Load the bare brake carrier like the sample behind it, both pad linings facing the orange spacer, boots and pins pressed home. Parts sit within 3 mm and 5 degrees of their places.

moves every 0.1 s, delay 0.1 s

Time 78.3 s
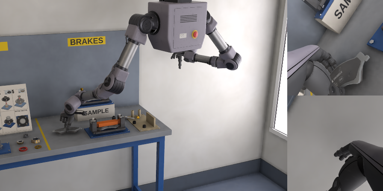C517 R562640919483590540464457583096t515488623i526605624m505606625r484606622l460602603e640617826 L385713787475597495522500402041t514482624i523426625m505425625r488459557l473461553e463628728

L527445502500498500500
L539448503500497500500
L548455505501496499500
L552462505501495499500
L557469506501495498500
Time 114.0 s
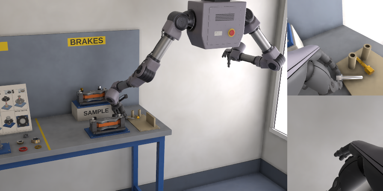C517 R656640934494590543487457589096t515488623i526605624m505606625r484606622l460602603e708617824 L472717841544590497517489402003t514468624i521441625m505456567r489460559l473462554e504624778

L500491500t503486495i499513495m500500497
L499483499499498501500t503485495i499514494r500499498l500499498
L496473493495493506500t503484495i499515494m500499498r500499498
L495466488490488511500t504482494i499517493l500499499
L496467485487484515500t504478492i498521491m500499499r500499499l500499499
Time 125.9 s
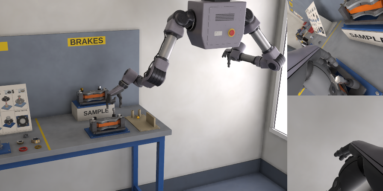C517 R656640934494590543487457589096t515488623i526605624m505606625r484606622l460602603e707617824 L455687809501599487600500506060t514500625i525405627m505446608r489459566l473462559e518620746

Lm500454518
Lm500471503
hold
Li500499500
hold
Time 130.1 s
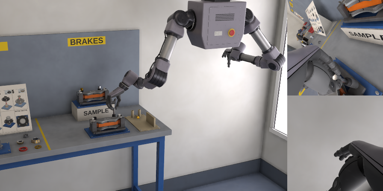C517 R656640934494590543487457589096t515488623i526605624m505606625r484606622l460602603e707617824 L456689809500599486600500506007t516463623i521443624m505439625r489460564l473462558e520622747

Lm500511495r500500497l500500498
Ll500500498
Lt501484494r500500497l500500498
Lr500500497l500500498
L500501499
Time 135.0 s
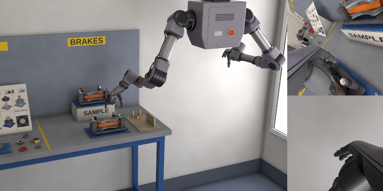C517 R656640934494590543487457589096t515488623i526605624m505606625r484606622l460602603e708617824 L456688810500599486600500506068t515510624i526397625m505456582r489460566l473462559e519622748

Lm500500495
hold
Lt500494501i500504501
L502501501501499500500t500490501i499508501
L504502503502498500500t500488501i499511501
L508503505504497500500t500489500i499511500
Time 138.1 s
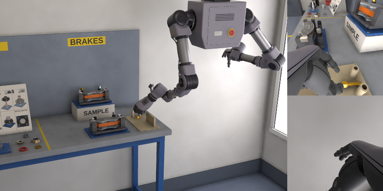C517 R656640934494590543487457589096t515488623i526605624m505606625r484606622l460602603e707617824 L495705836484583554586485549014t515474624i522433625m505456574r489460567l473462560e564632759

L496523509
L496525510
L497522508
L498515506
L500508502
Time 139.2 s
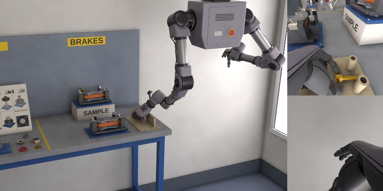C517 R656640934494590543487457589096t515488623i526605624m505606625r484606622l460602603e707617824 L493718840483583554585485550011t515472624i522435625m505456574r489460567l473462560e559635767

Lt500497500i500504500
Lt500497500i500504500
Lt500497500i500505500
Lt500499500i500502500
Lt501495499i500505498m500500499r500500498l500500499
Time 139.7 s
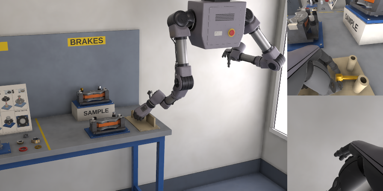C517 R656640934494590543487457589096t515488623i526605624m505606625r484606622l460602603e708617824 L493718840483583554585485550006t515469624i522440626m505456574r489460567l473462560e559635767

Lt501490497i499509496m500500497r500500497l500500497
Lt501489497i499510496
Lt501488497i499511497m500500497r500500497
Lm500500497r500500497l500500498
Lt502490497i499511496m500500497l500500498
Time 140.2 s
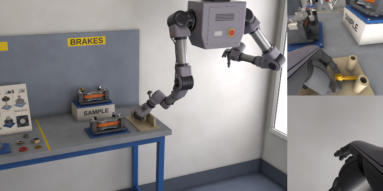C517 R656640934494590543487457589096t515488623i526605624m505606625r484606622l460602603e708617824 L493718840483583554585485550003t514467624i522441626m505456571r489460563l473462557e559635767

Lm500500497r500500497l500500498
L500499500m500500497l500500498
L500492499
L501484498m500500497r500499497l500499498
L502473495
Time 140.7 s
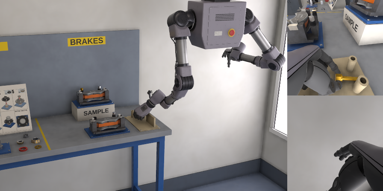C517 R656640934494590543487457589096t515488623i526605624m505606625r484606622l460602603e708617824 L493714840483583554585485550003t514467624i521441625m505456566r488459559l473462554e560634766

L500466492499500500500m500500497l500499498
L488461487492501500500m500499498r500499499
L474458483485503499500
L460461479477504498500r500499499l500499499
L451469475471505498500
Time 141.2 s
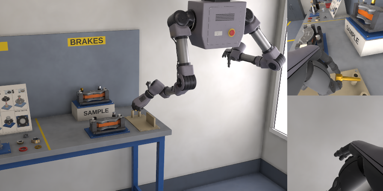C517 R656640934494590543487457589096t515488623i526605624m505606625r484606622l460602603e708617824 L485695831486592537587493549004t514467624i521441625m505455563r488458556l472461552e556632758

L446475474468505498500
L443478472466505498500
L443481471466505497500
L444484472466505497500
L442486471465506498500
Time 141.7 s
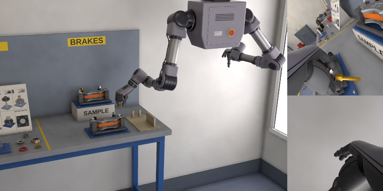C517 R656640934494590543487457589096t515488623i526605624m505606625r484606622l460602603e708617824 L461686817492599489591512540004t514467624i521441625m505455563r488458556l472460551e527631763

L441488470465506498500
L443492470466505498500
L446497472468505498500
L456504478474504499500
L470509484482503500500
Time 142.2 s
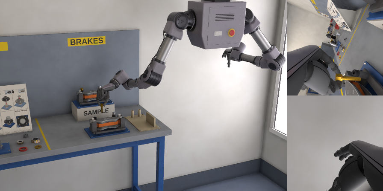C517 R656640934494590543487457589096t515488623i526605624m505606625r484606622l460602603e708617824 L432681800493577437595524519004t514467624i521441625m505455563r488458556l472460551e511628778

L485508491490502500500t503489497
hold
hold
hold
L500501500498500500500
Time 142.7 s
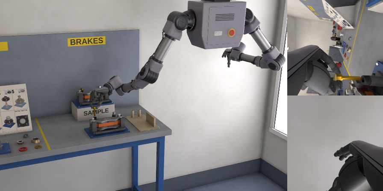C517 R656640934494590543487457589096t515488623i526605624m505606625r484606622l460602603e707617824 L427683797492569428596526514004t515467624i521441625m505455563r488458556l472460551e509628782

L500503500495500499500
L500505500
L500506500498500500500
L500506500
L501506500
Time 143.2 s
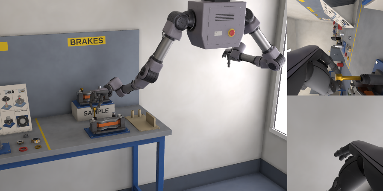C517 R656640934494590543487457589096t515488623i526605624m505606625r484606622l460602603e707617824 L427685796492565424596526513004t515467624i521441625m505455563r488458556l472460551e510628786

L500504500
hold
hold
hold
L500505500
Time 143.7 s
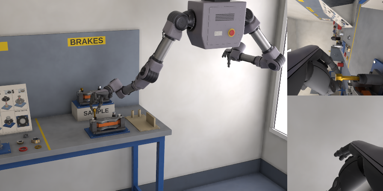C517 R656640934494590543487457589096t515488623i526605624m505606625r484606622l460602603e707617824 L427687796492565424596526513004t515467624i521441625m505455563r488458556l472460551e510628786

L500509500t502492498i499508498
L501508500t501497499i500503499
L500503500t500501500i500499500
hold
Lt500501500
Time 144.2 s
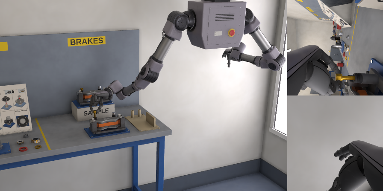C517 R656640934494590543487457589096t515488623i526605624m505606625r484606622l460602603e707617824 L427690796492565424596526513006t515468624i522440626m505455563r488458556l472460551e510628788

Lt500499500
L500501500t500502500i500499500
Lt500506500i500494500m500500501r500500501l500500501
Lt500511500i501489500m500501505r500501505l500501504
Lt500508500m500500506r500503506
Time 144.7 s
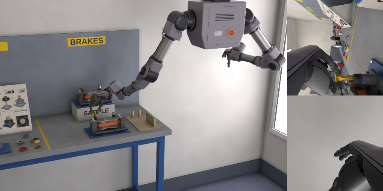C517 R656640934494590543487457589096t515488623i526605624m505606625r484606622l460602603e707617824 L427690797492565424596526513011t515472624i522436626m505455563r488458556l472460551e510628789

Lm500500506r500502507l500501505
Lm500500506r500501505l500501504
Lm500501505r500500504l500501504
hold
hold
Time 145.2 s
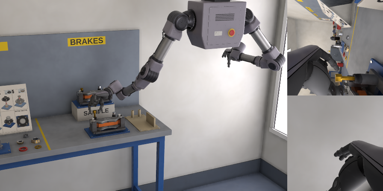C517 R656640934494590543487457589096t515488623i526605624m505606625r484606622l460602603e707617824 L427690797492565424596526513021t515479624i523428626m505456573r489460565l473462558e510628789

L500497499509500498500t500502500i500498500m500500501
L499494498518500497500t500505500i500495500
L498491496524500496500t501507500i501494500
L499491498527499496500t500505500
L500491498528500495500t500503500
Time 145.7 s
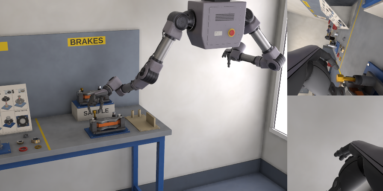C517 R656640934494590543487457589096t515488623i526605624m505606625r484606622l460602603e708617824 L427688796495582444597518519029t515484624i523423626m505456574r489460566l473462559e507625770

L500491497528500495500i500499500
L499493497526500495500
L499494498522499496500
L500497499513499497500
hold
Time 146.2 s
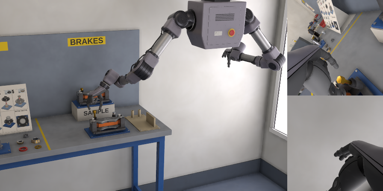C517 R656640934494590543487457589096t515488623i526605624m505606625r484606622l460602603e708617824 L427685797503599486597501524031t515486624i523422626m505456574r489460566l473462559e498610748

hold
L500499500501500500500
hold
hold
hold
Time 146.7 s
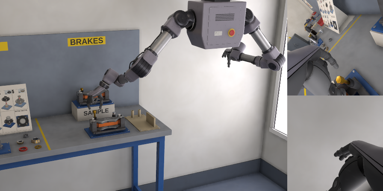C517 R656640934494590543487457589096t515488623i526605624m505606625r484606622l460602603e707617824 L427685797503599487597500524031t515486624i523422626m505456574r489460566l473462559e498609747

Lt500503501i500496501m500500504
Lt500511501i501487501m500495522
Lt500520500i502480500m500475542
Lt500522498i502481499m500451544
Lt500517497i502485497m500449529
Lt500509498m500462509
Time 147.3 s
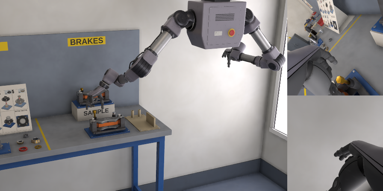C517 R656640934494590543487457589096t515488623i526605624m505606625r484606622l460602603e707617824 L427685797503599487597500524080t515507624i525400626m505424622r489460566l473462559e498609747

Lm500479501
hold
hold
hold
hold
hold
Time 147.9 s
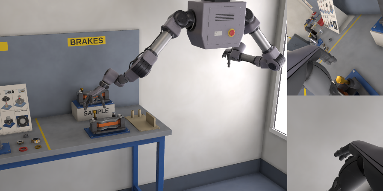C517 R656640934494590543487457589096t515488623i526605624m505606625r484606622l460602603e707617824 L427685797503599487597500524096t515513623i526399626m505394625r489460566l473462559e498609747

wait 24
L499502500t500494502i500498500m500501500
L499503500499500500500t500491502i500502500m500504500
L500503500t500488501i499505500m500508500
L501503500t500488500i499509500m500510500
L500504499t500490500i499510500m500511500
L500504499t500490500i499510500m500511500
